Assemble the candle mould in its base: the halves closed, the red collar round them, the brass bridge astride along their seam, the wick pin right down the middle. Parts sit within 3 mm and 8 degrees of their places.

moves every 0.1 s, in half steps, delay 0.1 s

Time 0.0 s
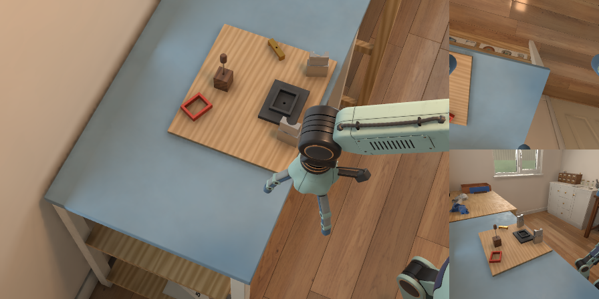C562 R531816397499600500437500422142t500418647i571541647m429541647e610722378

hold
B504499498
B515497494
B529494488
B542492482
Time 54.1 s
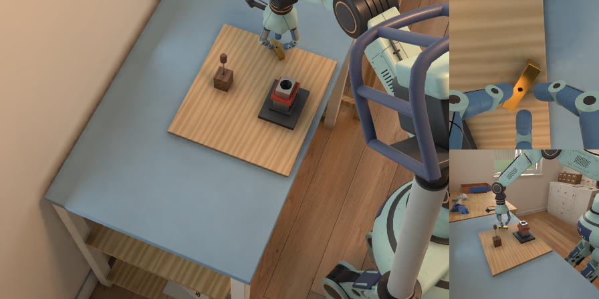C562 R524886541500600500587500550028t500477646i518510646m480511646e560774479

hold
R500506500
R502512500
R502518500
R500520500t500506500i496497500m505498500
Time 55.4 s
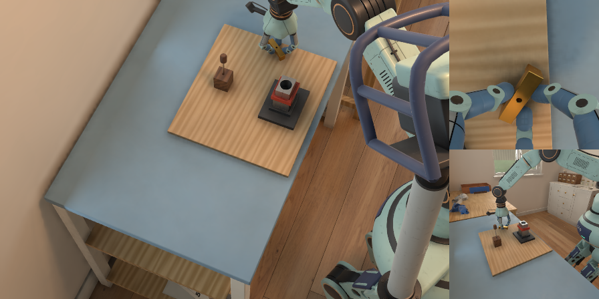C562 R524892541500600500587500550020t500480647i513509647m485509647e559777480

hold
Rm503496498
Rm501496499
R500498500i498496499m500496499
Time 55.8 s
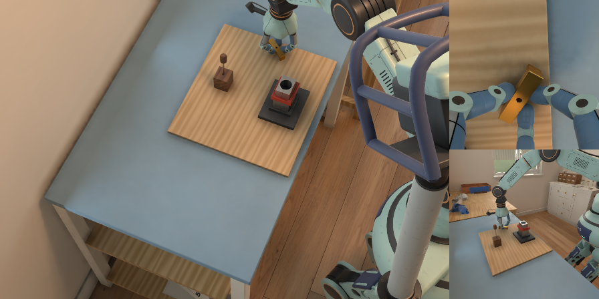C562 R524892541500600500587500550016t500480647i512508646m489508646e559777480

R500490500
R501478496500504500500i496496498m503496498
R501458486500512500500
R502444475500520500500
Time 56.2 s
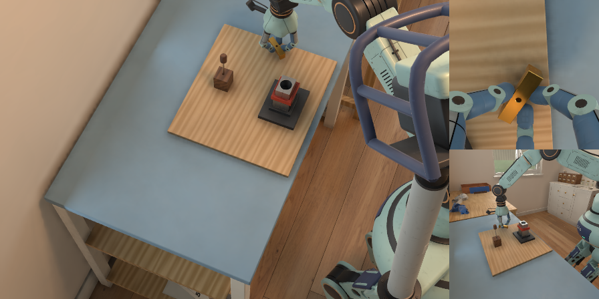C562 R524889541500600500587500549016t500480647i511508646m489508646e559775480

R502434465500528500500
R503434459500534500500
R504434453500536500500
R505438450498538498500
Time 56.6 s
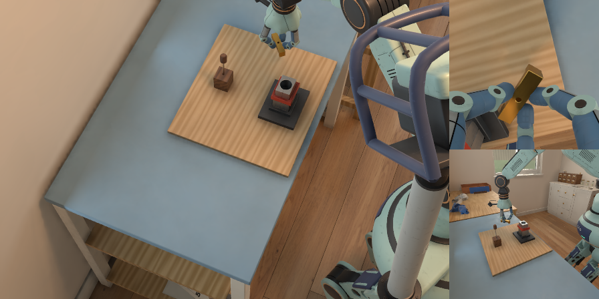C562 R525875532500600501596500528015t500480647i510508645m490508646e561762473

R504442444498538498500
R505450438500538500500i499496498
R504458434500536500500
R506464430498536498500i498497498
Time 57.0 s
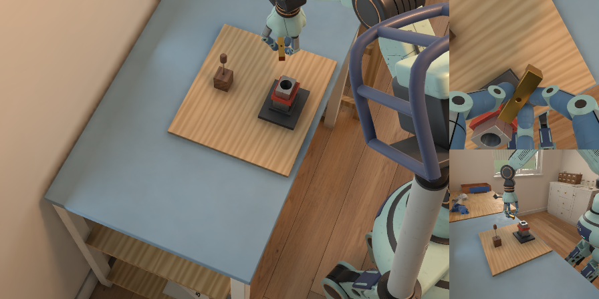C562 R526863520499600501600501499015t500480647i510508645m490508645e565749463

R507478424498538498500
R506492422498538498500
R507510428498532500500
R505522438500526500500
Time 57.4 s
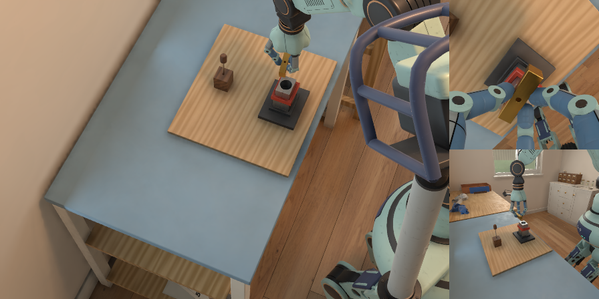C562 R527859504500600500596500472015t500480647i510508645m490508645e567740453

R503524459500518498500
R502516477500510498500
R501508492
hold
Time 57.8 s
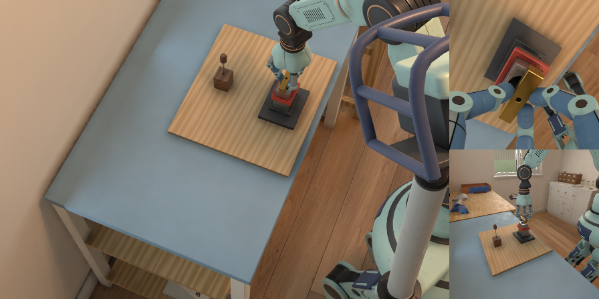C562 R528864496500600501592500461015t500480647i510508645m490508645e567738450

hold
hold
R500500500498500500500
R500502500496500503500
R500506502496500503500
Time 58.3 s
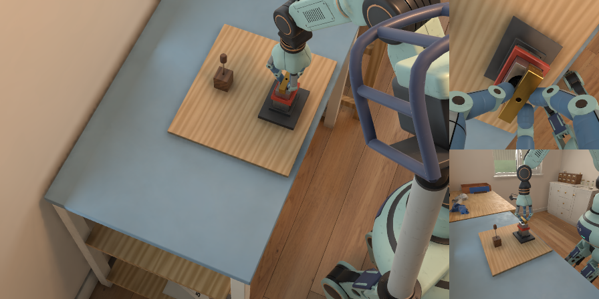C562 R528864496500600499592500461015t500480647i510508645m490508645e567738450

R500508502
R500508500498500500500
R500508500
R500510500
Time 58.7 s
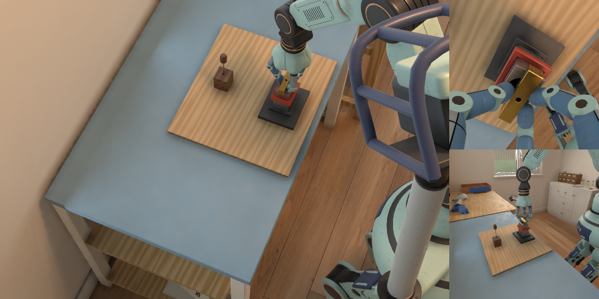C562 R528866496499600498592500461015t500480647i510508645m490508645e566739451

R500510500
R500508500
R500500500
hold
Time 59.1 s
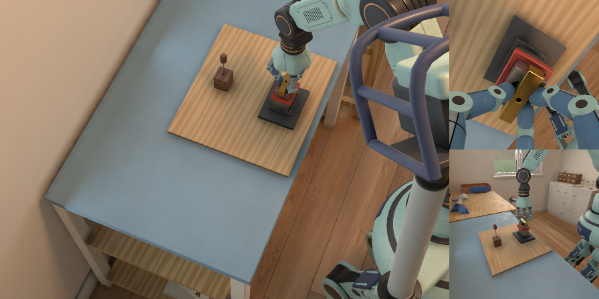C562 R528867496499600498592500461014t500480647i510508645m490508645e566740452

hold
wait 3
Rt500504498i499497499m502497498
Rt500501500i500499500m501499500
Rt500499500i501501500m499501500
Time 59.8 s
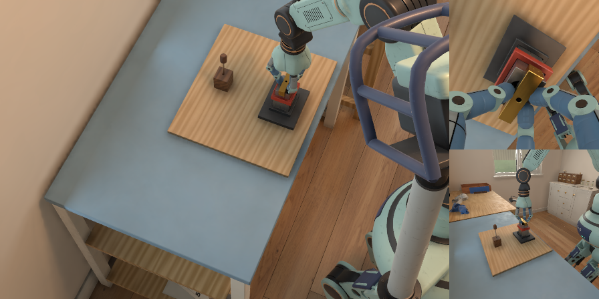C562 R528867496499600498592500461015t500480647i510508645m490508645e566740452

Rt500496500i503502500m497502500
Ri503502500m496501500
R500498500i503501500m497501500
R500490500t500501500
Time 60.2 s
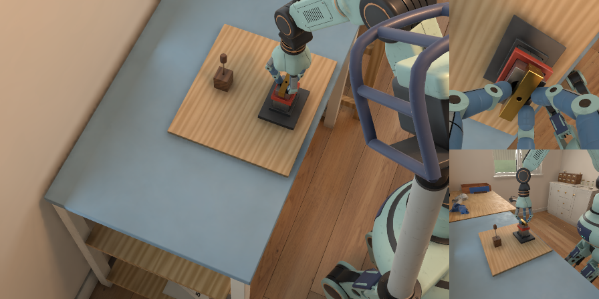C562 R528867496499600498592500461022t500476647i512510645m487510645e566740452

R498478500i503501501m496501501
R487460506500488500500i504501501m496501501
R472448513500474500500i505501501m495501501
R447454524500456500500
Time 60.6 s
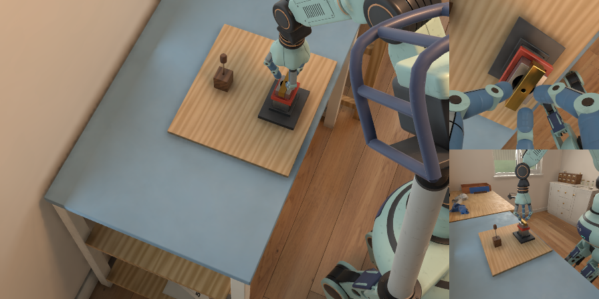C562 R526860497499600498594500467025t500478647i516511646m483511646e567738450

R424466532500440502500t500499500i503500501
R409482539500432502500
R402494544502430502500i502500500m499500500
R402502544502430502500
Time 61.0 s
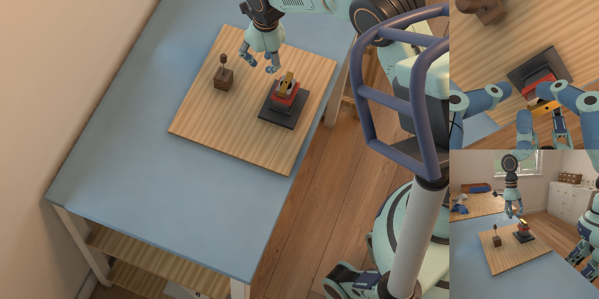C562 R509854504500600498599501511029t500477647i519511647m481511647e562742452

R404504542502434502500
R419508535502446502500
R438512527502460502500
R462514517502478502500
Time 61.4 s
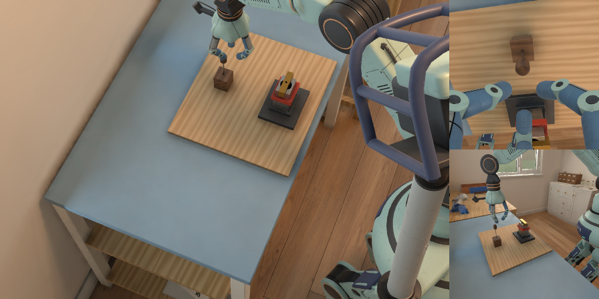C562 R490855512501600499585500553030t500477647i520511646m480511647e550756458

R485512507500492502500
R496508501500498502500
hold
R500500500
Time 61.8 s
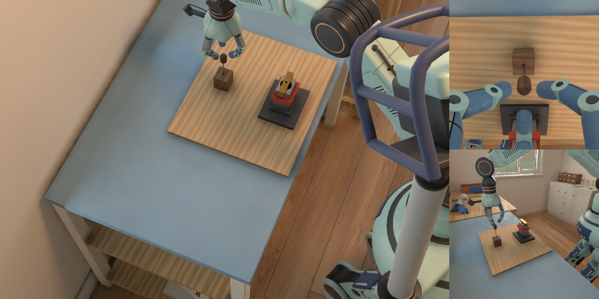C562 R487857514500600500581500559030t500477647i520511646m480511647e547762460

hold
hold
R500504500
R500510500
R500518500
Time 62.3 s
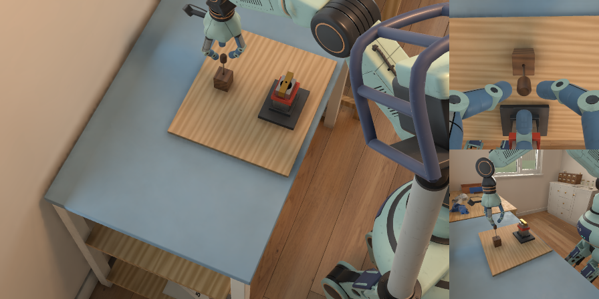C562 R487858514500600500581500559030t500477647i520511646m480511647e547762460

R500522502
R502522502
R502522500t500506500i496498500m504497500
R500518500
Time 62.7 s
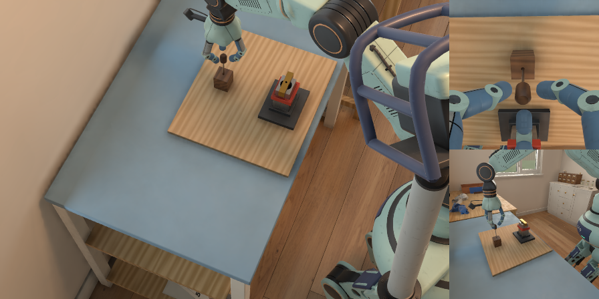C562 R487862514500600500581500559030t500477647i520511646m480511647e546763461

R498512500t500506500m505497500
Rt500506500i496498500m505498500
Rt500505500i496498500m505498500
Rt500501500m505497500
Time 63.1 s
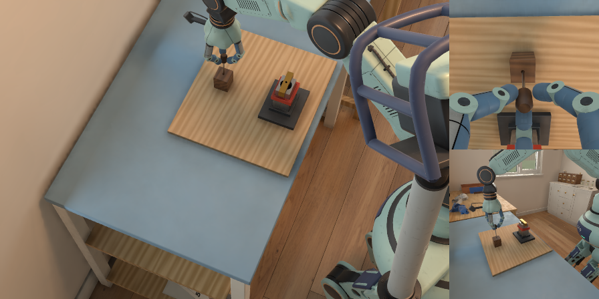C562 R487865514500600500581500559018t500485647i516509646m486508647e545765461

Ri496498500m500500499
Rt500503499i499500500m503498499
Rt500507497i496497497m507496496
Rt500509496i493496496m510494495
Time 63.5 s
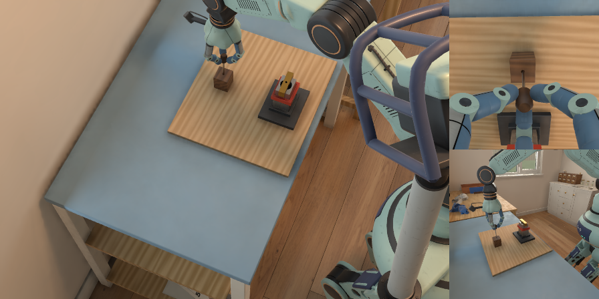C562 R487865514500600500581500559015t500485647i514508647m486508647e545765461

hold
R500490500
R500476500
R500456500
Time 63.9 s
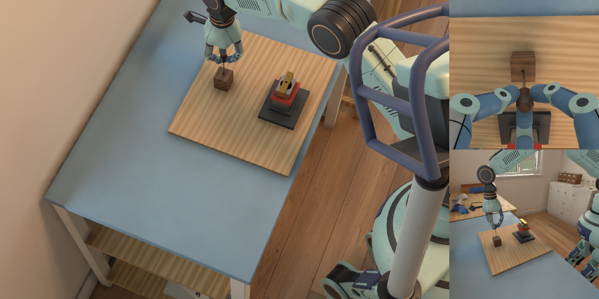C562 R487863514500600500581500559014t500486647i513508646m487508647e546764461

R502440500
R509432496
R521430490
R541432480
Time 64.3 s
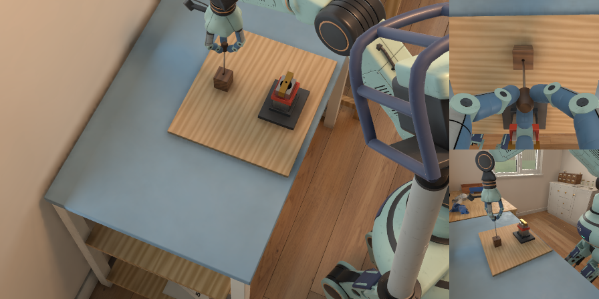C562 R488850513500600500581500559014t500486647i513508646m487508647e548759459

R564438472
R581448465i492496496m509493495
R591458461t500509496i491495495m510493494
R596464458i490495495m511492494
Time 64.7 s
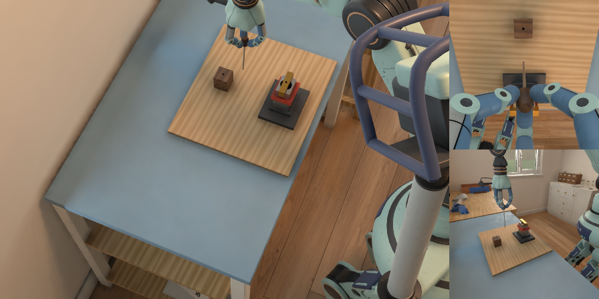C562 R503838507499600500581500559013t500486647i513508646m488508647e559744452

R596470458t500510496i490494495
R587482462
R572496469
R547506479
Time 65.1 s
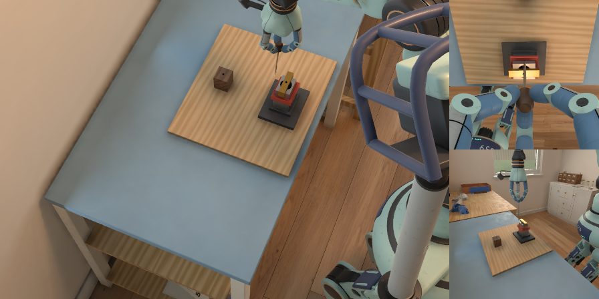C562 R522833499499600500581501559013t500487647i513507646m488508647e573731442

R525510491t500508496i491495496m510492495
Rt500507496i492496496m508493495
Rt500507497m508493496
hold
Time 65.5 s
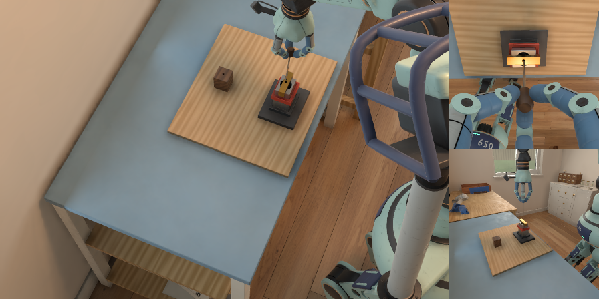C562 R527834497500600500581500559013t500486647i513507646m488508647e577728439

R500500498i493496497
hold
R498502500500500498500
R498504500501500496500
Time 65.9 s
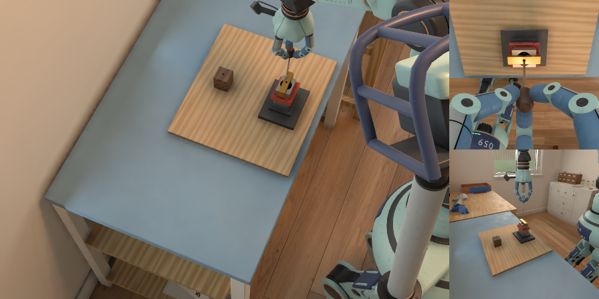C562 R527834496500600500581500559013t500486647i514508646m487507647e576728439

R496506499501500496500
R496508499499500496500
R498508500
R500510500
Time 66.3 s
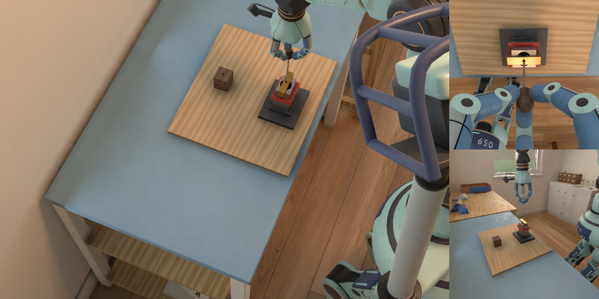C562 R526836496503600500581498559013t500486647i514508646m487507647e575729440

R502508498
R502506498
R500502500
hold
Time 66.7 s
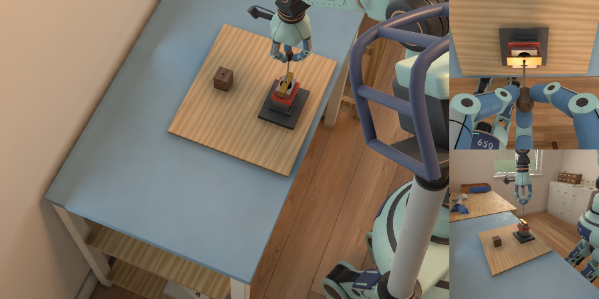C562 R526837496503600500581498559013t500486647i514508646m487507647e574730440

hold
hold
R500512500
R500526500
R500540500
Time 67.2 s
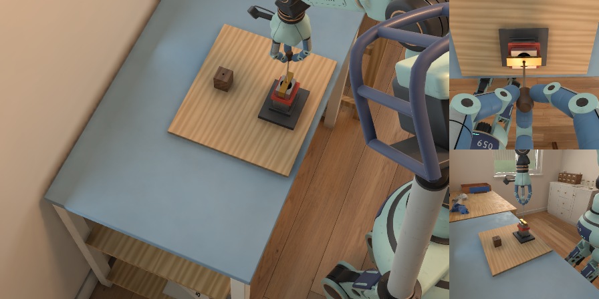C562 R526837496503600500581498559013t500486647i514508646m487507647e574730441

R500550500
R502554500
R502556500
R500554502
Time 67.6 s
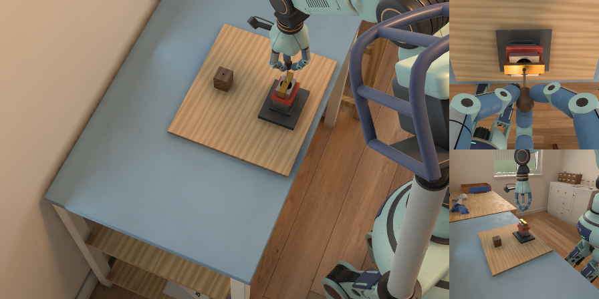C562 R526848496503600500581498559013t500486647i514507646m487507647e571733444

R500552500
R500542500
R500530500
R500520500
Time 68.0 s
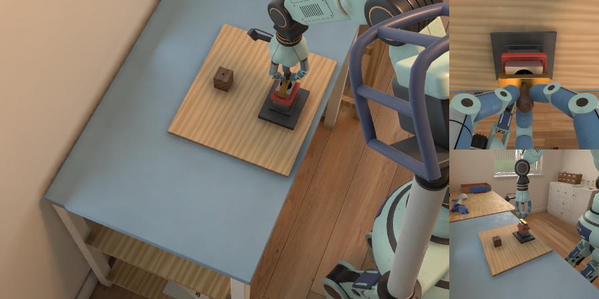C562 R526859496503600500581498559013t500486647i514507646m487507647e567737449

R500514500
R500512500
R500510500
hold
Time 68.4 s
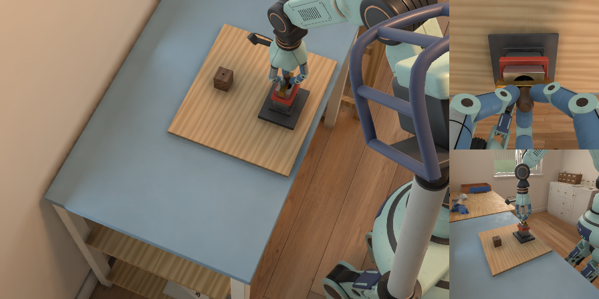C562 R526863496503600500581498559013t500486647i514507646m487507647e566739450

Ri492497496
hold
hold
Rt500504498i496498498m504497498
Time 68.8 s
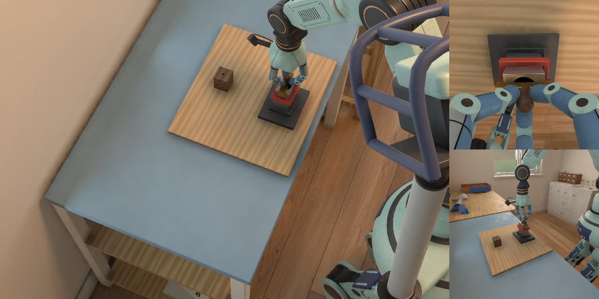C562 R526863496503600500581498559013t500486647i513508646m487507647e565739450

Rt500499500i501500500m501500500
Rt500498500i502501500m498501500
Rt500496500i504502500m497502500
Rt500491499i507504500m492504499
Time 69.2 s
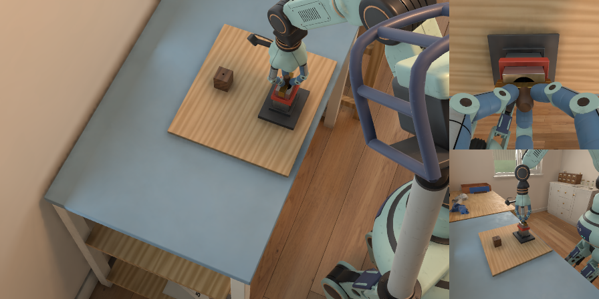C562 R526863496503600500581498559016t500485647i514508646m487508648e565739450

R500498500t500493499i505503500m494504499
R500492500i502502500m496502499
R500482500
R500468500
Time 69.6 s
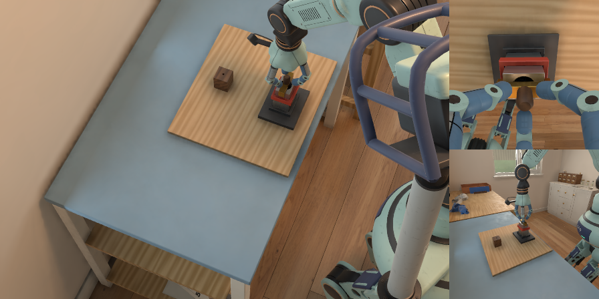C562 R526863496503600500581498559030t500477646i520511646m480512647e566739450

R499454496t500498500i502501500m498501500
R496448489
R491448481t500494500i505503500m495503500
R485450472
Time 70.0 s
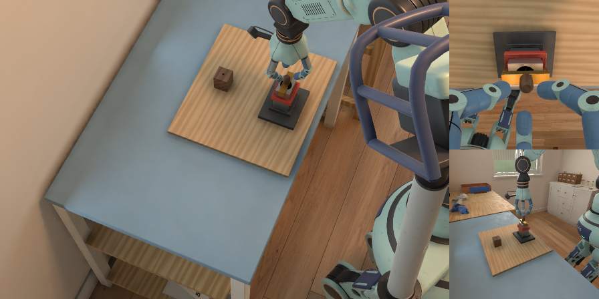C562 R526855496503600500581498559032t500476646i520512646m479512646e569735446

R482452467t500495500i505503500m495503500
R481456463500502500500t500495500i505503500m495503500
R481460465t500495500i505503500m495503500
R487468474
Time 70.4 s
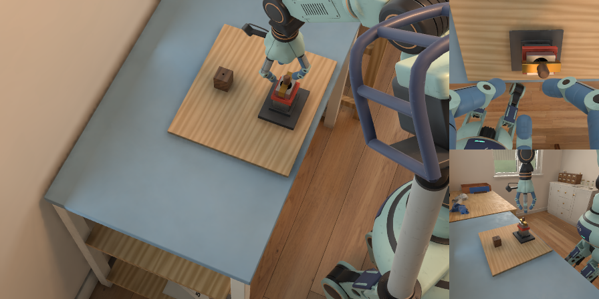C562 R522843488503600500581498558046t500469646i526516646m473515646e572730439

R491480485i502501500
R495492493
hold
hold
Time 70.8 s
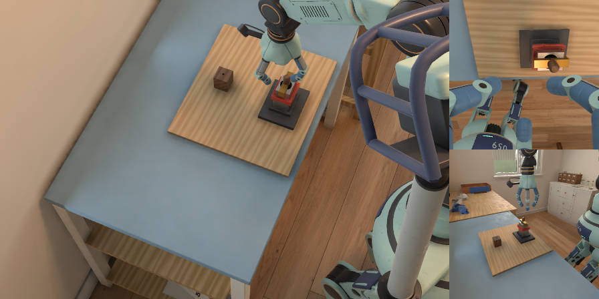C562 R520838484503600500581498558053t500465646i530517646m470517646e573728436

hold
hold
hold
hold
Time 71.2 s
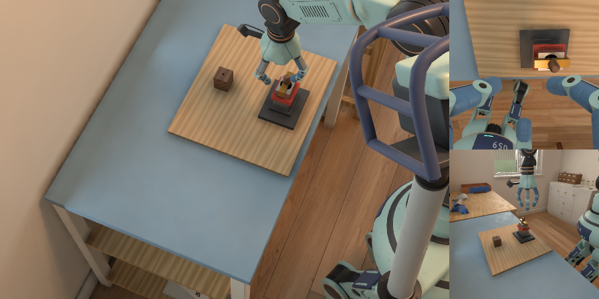C562 R520838484503600500581498558053t500465646i530518646m470517646e573728436

hold
hold
hold
hold
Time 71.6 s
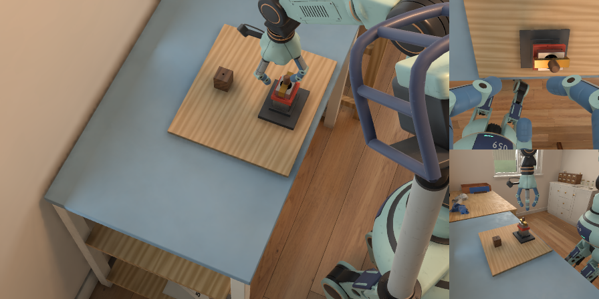C562 R520838484503600500581498558053t500465646i530518646m470517646e573728436

done
